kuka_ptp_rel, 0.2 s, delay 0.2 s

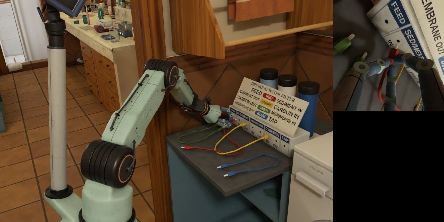R joints -22 49 75 89 -36 -2, 720 156 771, 74 -30 -60, -5 -92 39, 10, tips 0 -5 146, 17 10 146, -8 11 148. Torso joints 137. Base. Camera -432 -716 1487, 60 69 -41, 73 -68 -7

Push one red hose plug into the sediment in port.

GRIP(0.0)
